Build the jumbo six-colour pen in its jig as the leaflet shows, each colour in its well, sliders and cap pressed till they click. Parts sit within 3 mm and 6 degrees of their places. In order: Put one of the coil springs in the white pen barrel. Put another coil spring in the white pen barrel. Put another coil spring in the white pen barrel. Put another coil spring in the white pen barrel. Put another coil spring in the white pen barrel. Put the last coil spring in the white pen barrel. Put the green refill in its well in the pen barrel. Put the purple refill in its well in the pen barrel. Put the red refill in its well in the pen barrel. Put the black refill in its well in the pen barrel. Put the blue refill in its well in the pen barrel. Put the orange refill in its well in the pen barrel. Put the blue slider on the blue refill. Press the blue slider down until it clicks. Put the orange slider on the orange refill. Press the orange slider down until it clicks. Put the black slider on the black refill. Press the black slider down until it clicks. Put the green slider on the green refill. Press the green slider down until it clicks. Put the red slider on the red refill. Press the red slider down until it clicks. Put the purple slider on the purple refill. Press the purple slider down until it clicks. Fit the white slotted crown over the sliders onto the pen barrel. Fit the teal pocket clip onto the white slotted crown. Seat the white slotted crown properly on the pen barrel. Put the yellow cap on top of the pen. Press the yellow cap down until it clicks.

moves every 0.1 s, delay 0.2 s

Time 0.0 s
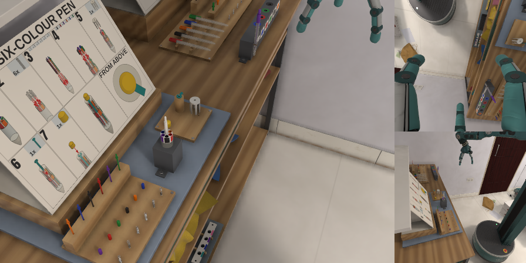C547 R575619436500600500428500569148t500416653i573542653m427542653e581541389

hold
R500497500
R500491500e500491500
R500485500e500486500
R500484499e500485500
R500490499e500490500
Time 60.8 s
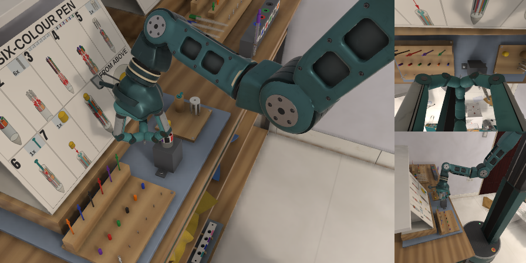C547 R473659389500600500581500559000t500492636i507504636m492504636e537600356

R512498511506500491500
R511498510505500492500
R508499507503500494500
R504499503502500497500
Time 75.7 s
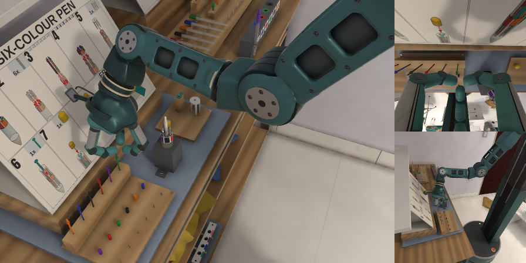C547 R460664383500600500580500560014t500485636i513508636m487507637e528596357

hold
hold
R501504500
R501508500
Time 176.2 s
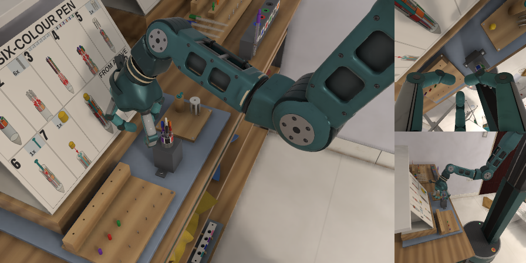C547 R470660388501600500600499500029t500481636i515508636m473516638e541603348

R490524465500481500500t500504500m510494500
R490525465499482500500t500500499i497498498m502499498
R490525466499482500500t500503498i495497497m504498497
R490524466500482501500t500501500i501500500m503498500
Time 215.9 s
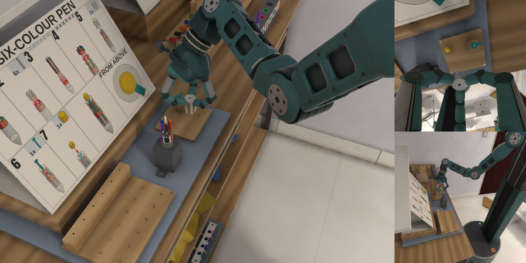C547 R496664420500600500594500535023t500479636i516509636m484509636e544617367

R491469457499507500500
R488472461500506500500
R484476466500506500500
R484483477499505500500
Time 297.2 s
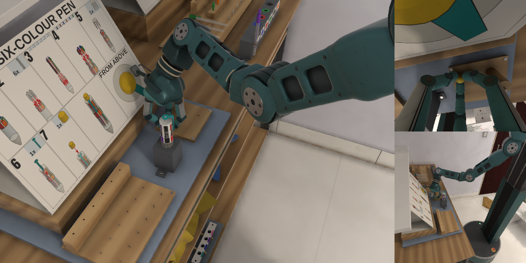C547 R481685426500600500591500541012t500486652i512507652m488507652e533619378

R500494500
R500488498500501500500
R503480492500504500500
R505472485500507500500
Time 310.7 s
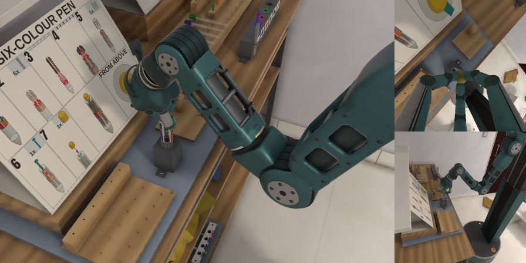C547 R483650397510593535599495485014t500486653i513507653m486508652e540635347

Rt500509495i488493492m512493493
Rt500519489i476486483m523487484
Rt500525484i469482475m530482476
Ri471483476
Rt500523485
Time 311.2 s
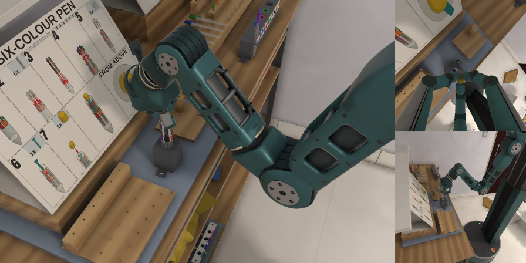C547 R483650398510593535599495485010t500488652i511506651m488507651e540635347

Rm528484478
hold
hold
hold
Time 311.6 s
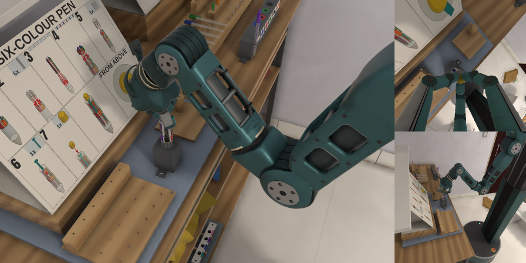C547 R483650397510593535599495485009t500488651i511506651m488507651e540635347

hold
R500500500499500500500
R500500501497499501500
R501500501495498501500
R501500502494498501500
R500500502492498502500
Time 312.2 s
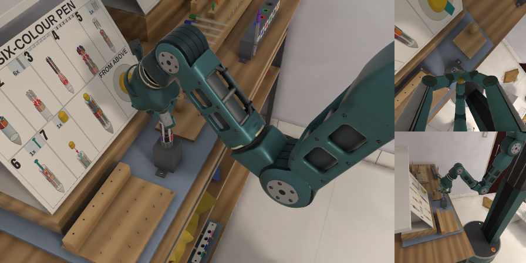C547 R483650398509594533599495486009t500488651i511506651m488507651e540634348

R501501502491497502500
R501501502491497502500
R501501502492497502500
R501501502491497502500
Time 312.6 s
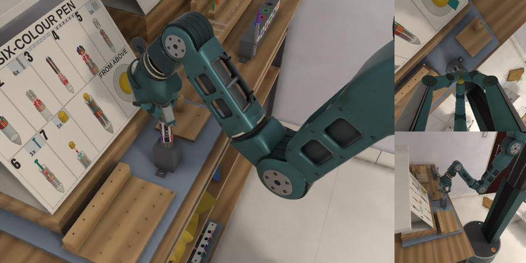C547 R483650398506597522599496491009t500488651i511506651m488507651e539633352

R501502502491498501500
R500502502492498501500
R500502502492497502500
R501502502493497502500
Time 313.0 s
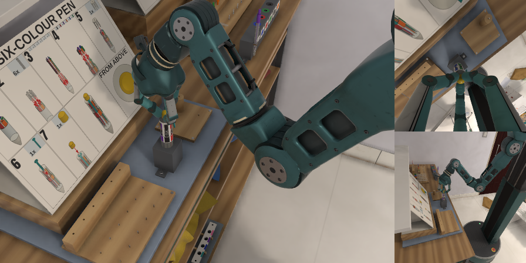C547 R483650398503599511600498494009t500488651i511506651m488507651e538632355

R501502502493498501500
R500502501495499501500
R500502501496499501500
hold
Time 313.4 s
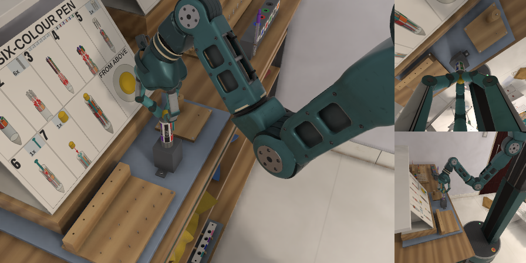C547 R484650399500600499600500498009t500488651i511506651m488507651e538630360

hold
hold
hold
hold
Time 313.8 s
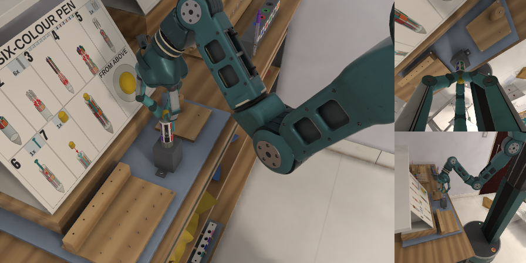C547 R484650399500600497600500499009t500488651i511506651m488507651e538630361

hold
R500502500500498500500
R500502500500496500500
R500502500500494500500
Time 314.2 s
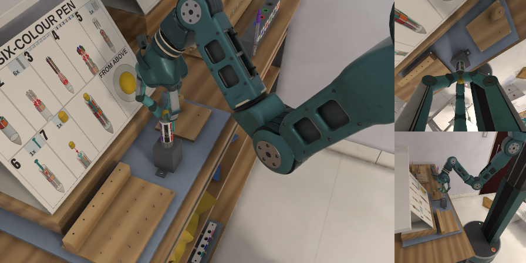C547 R484650399500600497600500499009t500488651i511506651m488507651e538630361

R500502500500494500500
R500502500500495500500i471484478m529484478
R499502500500495500500
R500502499500494499500
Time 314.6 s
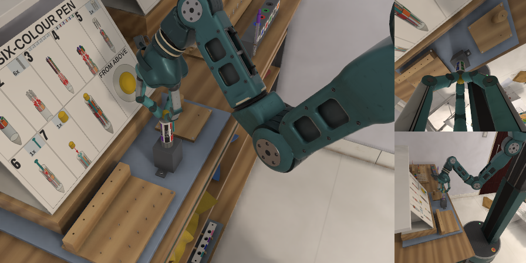C547 R484650399499600497600501508009t500488651i511506651m488507651e538630361

R500502499500494499500
R500502500500497500500
hold
hold
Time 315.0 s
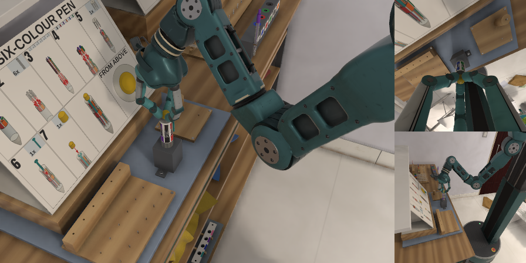C547 R484651399500600497599500515009t500489651i511506651m488507651e537629362

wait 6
R499501500t500523485i470484476m530483476
R499500500t500518489i476487483m524487483
Rt500506497i491495496m509495496
Rt500499500i501500500m499500500
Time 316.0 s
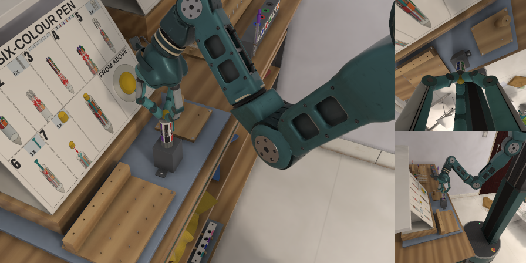C547 R483650399500600497599501515009t500488651i511506651m488507651e537629362

Rt500499500
Rt500499500i501501500m499501500
Rt500498500i501501500m499501500
Rt500494500i505503500m495503500
Rt500488500i509505500m491505500
Rt500491500
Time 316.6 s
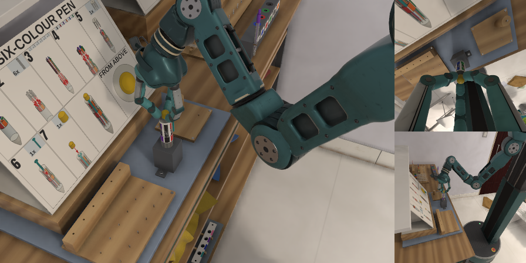C547 R483650399500600497599501515017t500484652i514508652m485509652e537629362

Rt500494501m496502501
hold
hold
hold
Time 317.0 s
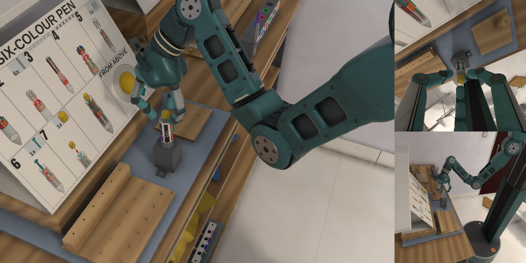C547 R483651399500600497599501515035t500475652i522513652m478513652e537629362

hold
R500500500500503500500t500505500i497498501m504498500
R500500500500508500500
R501500499500512500500t500505500i496498500m504497500
R501499499500514499500t500503499i496498499m503498499
R500499500500516499500t500510496i488493494m512493494
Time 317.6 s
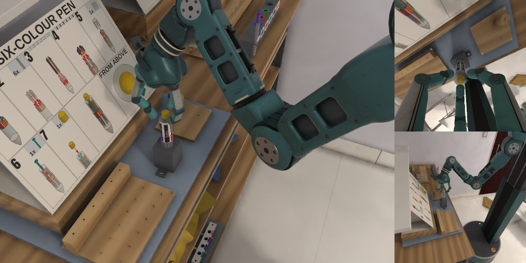C547 R483651399500600497600501508028t500479653i520512653m481511653e538630361

R500499500500516500500t500503499i497498499m503498499
R500500500500513500500t500506498i492496497m508496497
R500500500500509500500t500495502i504502503m495503503
R500500500500505500500t500495502i504502503
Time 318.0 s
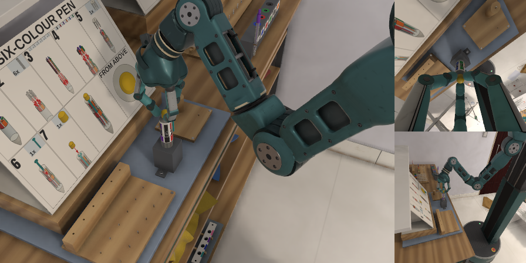C547 R484650399500600497599500487013t500485651i513508650m488507650e538631359

Rt500494502i505503503m494504503
Rt500498501i502501501m498501501
Rt500503500i497498500m502499500
Rt500506499i494496499m505497499
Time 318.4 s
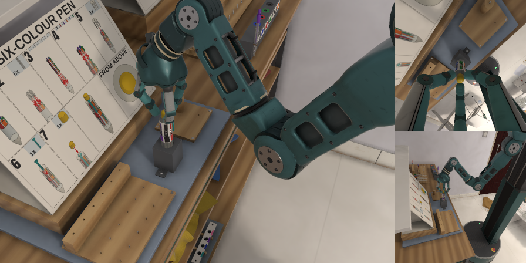C547 R484650399499600496598500479024t500480653i517510653m483510653e538631359

hold
Rt500505500i494497499m505497500
Rt500504500i495497499m504498500
Rt500504498i493496496m506497497
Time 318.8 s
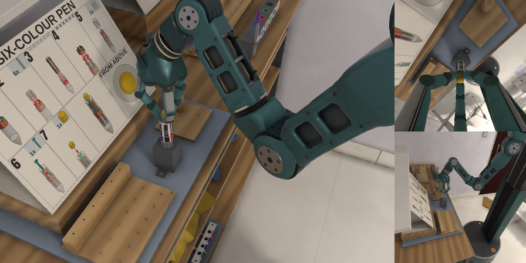C547 R484650399499600496598500479015t500484652i513507653m486508652e538631359

Rt500513492i481489487m518490488
Rt500522486i471483477m528484477
Rt500524484i470483475m530483475
Rt500523486i471483476m529483476
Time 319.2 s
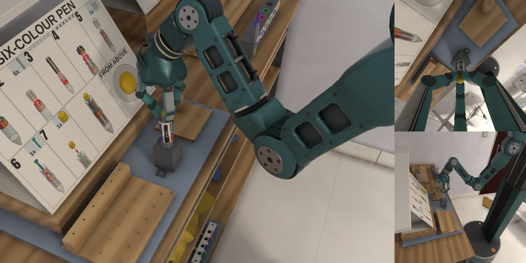C547 R484650399499600496598500479010t500486651i510506652m488507652e538631359

Rt500522486m529483477
hold
hold
hold
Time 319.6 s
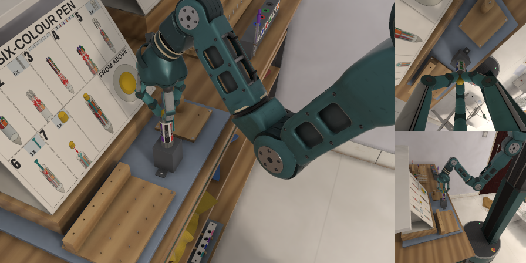C547 R484650399499600496598500479009t500487651i510506651m488507651e538631359

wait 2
R500501500
hold
R500502500
hold
R500501500500498500500
R500501500500496500500
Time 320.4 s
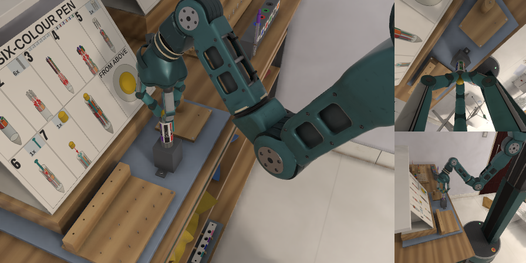C547 R484651399500600496598500479009t500487651i510506651m488507651e539631358

R500501500500495500500
R500501500500494500500
R500501500500494500500
R500502500500495500500
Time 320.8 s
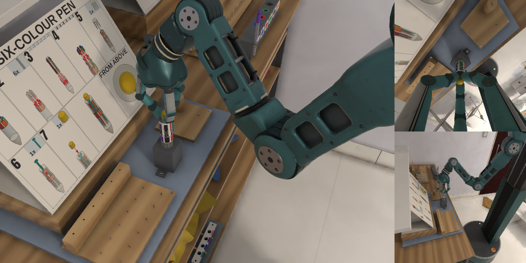C547 R484651399500600497599500485009t500488651i510506651m488507651e538631359

R500502500500495500500
R500502500500495500500
Ri471484478
hold
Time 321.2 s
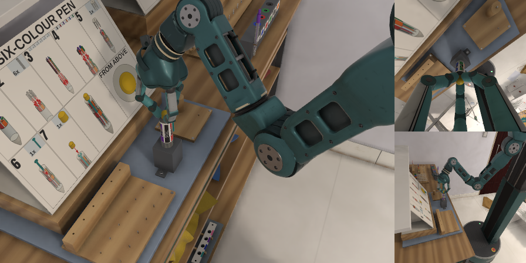C547 R484651399500600497600500493008t500488651i510506651m488507651e538631360

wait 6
R500501499t500522486i470484476m531482474
R500500500t500518490i476487483m525486482
Rt500506497i491495495m509495495
R500500500t500499500i501500500m499500500
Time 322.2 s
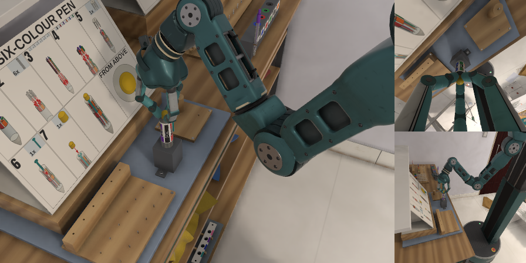C547 R484651399500600497600500494009t500487651i510506651m488507651e538631360

Rt500499500
Rt500499500i501501500m499501500
Rt500498500i501501500m499501500
Rt500496500i503502500m497502500
Rt500496499
Rt500498500i504502500
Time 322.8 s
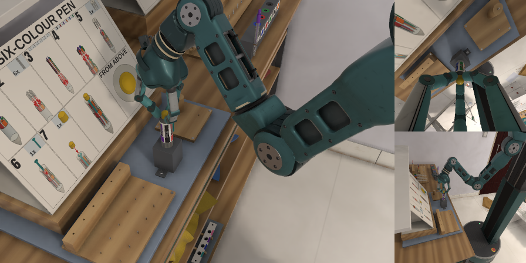C547 R484651399500600497600500494015t500484651i512507652m486508652e538631360

Rt500498500i504502500m498501500
R500499500t500496501i505503500m497502500
R500495500t500491501i509505500m493504500
R499491500t500492501
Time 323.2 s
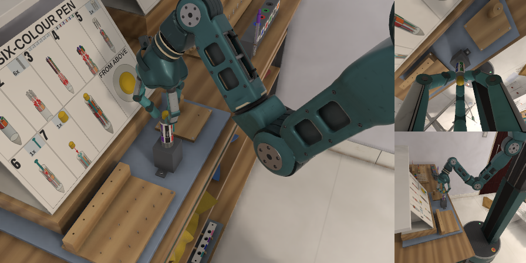C547 R484651399500600497600500494022t500481651i516509652m483510652e538631360

R499489500501505500500i505503501m495503501
R500489499502511500500
R501490499502512500500
R500493499502510500500
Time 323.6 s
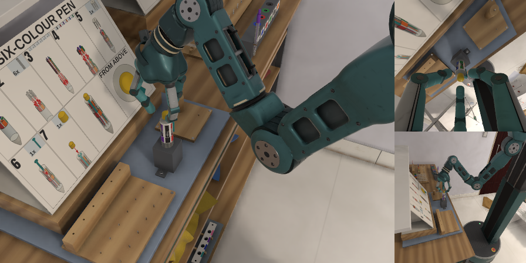C547 R483647399500600498599500489038t500472652i524514652m477514652e537630360

R500496500501506499500
hold
R500500500500500500500
hold
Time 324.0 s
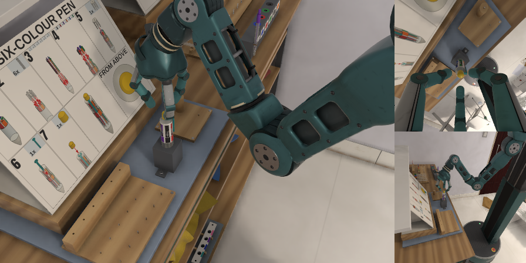C547 R484645399500600500597500477039t500472652i524514653m476514653e536630359

hold
hold
R500502500500498500500t500504501i495497500m505497500
R500505500499496501500
R500507500499495501500t500505500i495497500m505497500
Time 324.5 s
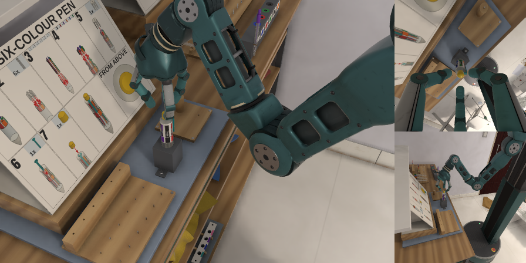C547 R484645399500600500597500477039t500472652i524514653m476514653e537630359

R500507499499495501500t500502499i498499499m502499499
R500507499499496501500t500508497i491495496m509495496
R500507500t500503500i498499500m502499500
R500506500500499500500t500505498i493496497m507496497
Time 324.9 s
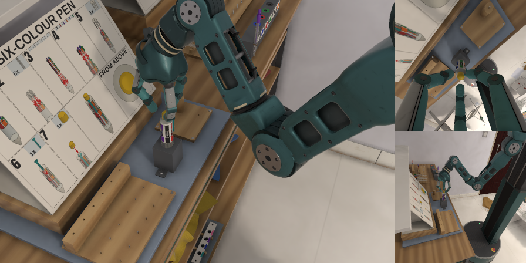C547 R484648398499600498599501484028t500477652i519511652m481511652e538631359

R500504500t500510495i487493493m513492493
R500502500t500499501i502501501m498501501
Ri506503503m494503503
Rt500494503i507504504m492504504
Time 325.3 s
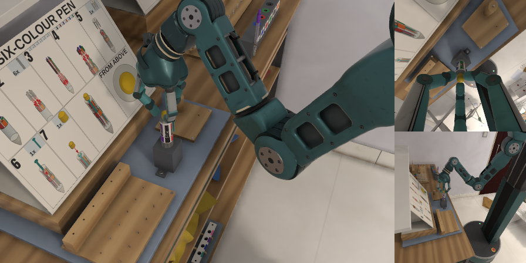C547 R484650398498600498599501486012t500484650i512507649m489507649e539631358

Rt500507497i491495496m510494496
Rt500519490i475486485m525486484
Rt500504500i497498500m503498500
Rt500501500i498499499m502499499
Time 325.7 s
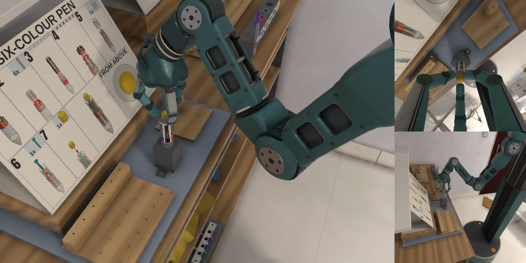C547 R484650398498600498599501486014t500484651i513508651m487507651e539631358

Rt500511495i485491491m515491491
Rt500521487i473484479m528484478
Rt500523485i471483476m529483476
Ri472484477
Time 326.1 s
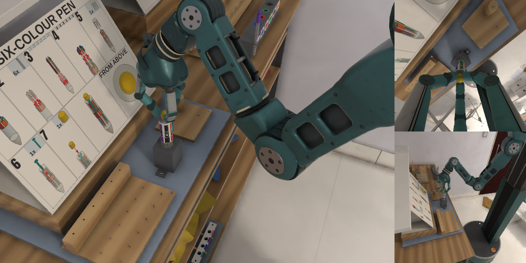C547 R484650398498600498599501486010t500485651i511506650m489506650e539631358

hold
hold
hold
hold
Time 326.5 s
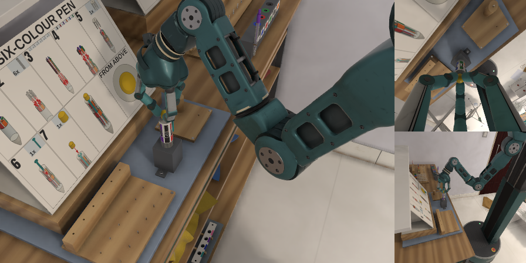C547 R484650398498600498599501486009t500486650i511506650m489506650e539631358

R501500500
hold
R501502500
R500503500
R500503500
hold
R500504499500499499500
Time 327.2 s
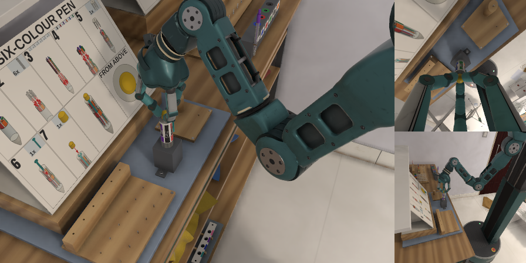C547 R484650399498600498599502486009t500486650i511506650m489506650e539631358

R500504499500497499500
R501504500500497500500
R501505500500497500500
R500505500499497499500
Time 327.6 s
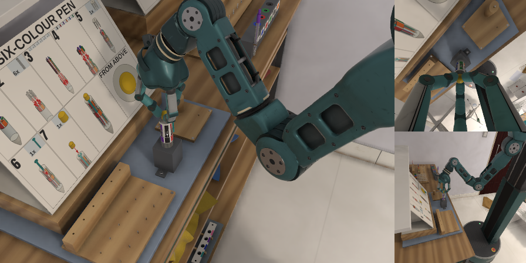C547 R484651398498600499599502488009t500486650i511506650m489506650e539631358

R500505500499497499500
R500505500
hold
hold
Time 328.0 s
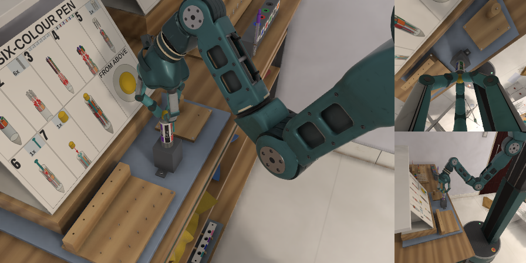C547 R484651399498600499600502492009t500486650i511506650m489506650e539631359

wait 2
R500503499
R500502499
R500500500
R500499500t500516491i478488485m522487484
R500499500t500506498i492495496m508495496
Rt500499500i501500500m499500500
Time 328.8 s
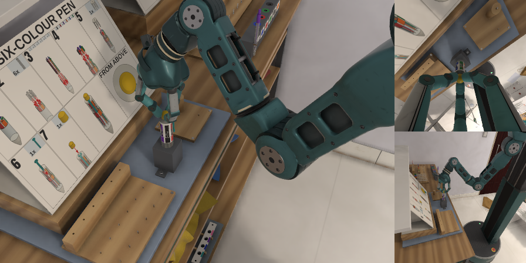C547 R484650398499600498600501492009t500486650i511506650m489506650e539631359

hold
Rt500499499i501501499m499501499
Rt500498499i501501499m499501499
Rt500494500i506503500m494504500
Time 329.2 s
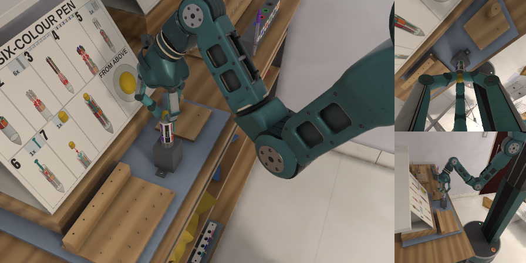C547 R484650398499600498600501492013t500484651i512507651m488507651e539631359

Rt500485501i513508501m486508501
Rt500488502i512507502m488507502
hold
Rt500498501
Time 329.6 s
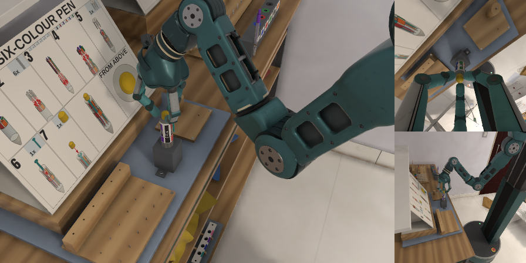C547 R484650398499600498600501492032t500474651i520512651m480512651e539631359

R501501502
R501502503501499500500
R502502504501499499500i501500501
R503503505501500499500
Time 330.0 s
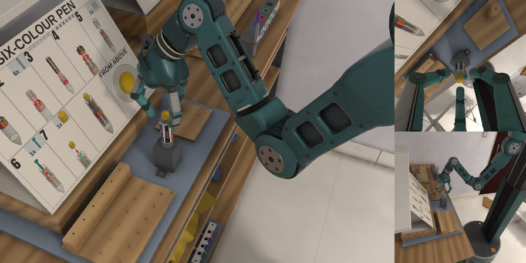C547 R484650399499600498600501492043t500470652i525515652m475515652e539631359

R502502506
R502502504
R501501502
hold
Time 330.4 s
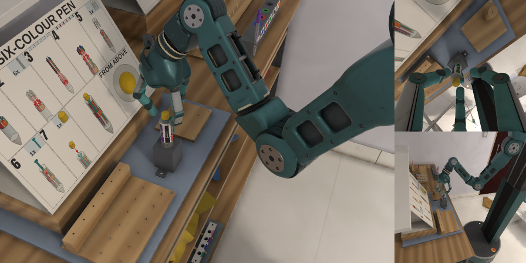C547 R485651401500600499600500493044t500470652i526515653m474515652e539631359

hold
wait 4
R500502502
R501503503
R501502503
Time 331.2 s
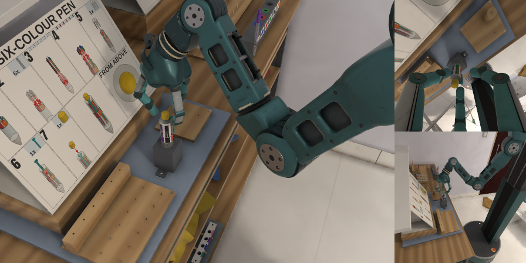C547 R485652401500600500600500493044t500470652i526515653m474515652e540631360

R500501502
R500500502
R500500502
R500500502
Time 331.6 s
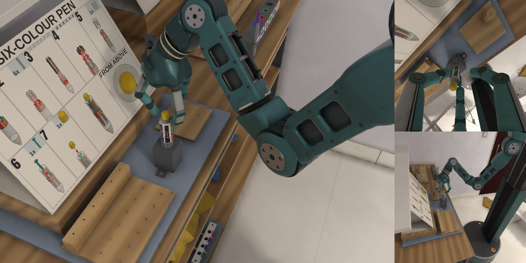C547 R485653403499600499600500493044t500470652i526515653m474515652e540631360

R499500502
R500500502
R500500502
hold
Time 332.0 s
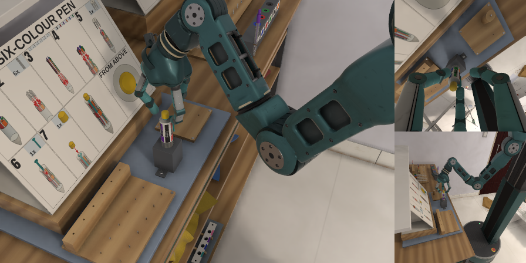C547 R485653403500600499600500493044t500470652i526515653m474515652e539631360

hold
hold
Rm500500501
hold
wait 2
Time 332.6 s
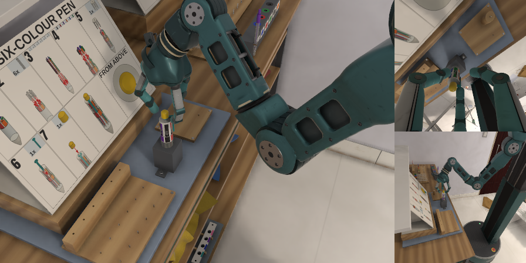C547 R485653404500600499600500493044t500470652i526515653m473515653e539631361

R500499498
R500497496t500502501i498499500m502499500
R500490495t500503499i494497498m507496497
R500483494t500509497i487492495m514492494
